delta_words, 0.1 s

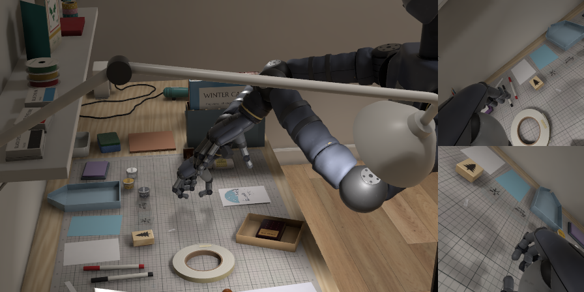R -75 893 1649, 4 100 1, -99 4 -15, 15, tips 17 26 106, 17 68 108, 6 43 74, -10 40 66, -22 39 60. L 7 681 1417, 0 100 0, 99 0 12, 96, tips 15 12 123, 21 -106 124, 4 -106 125, -13 -107 122, -28 -104 102. Camera 912, 0 41 91, 100 1 0

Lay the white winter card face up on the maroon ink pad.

R right 17 up 5 away 7 open 1t500500501i500500500m500500500r500500500l500500500 L right 0
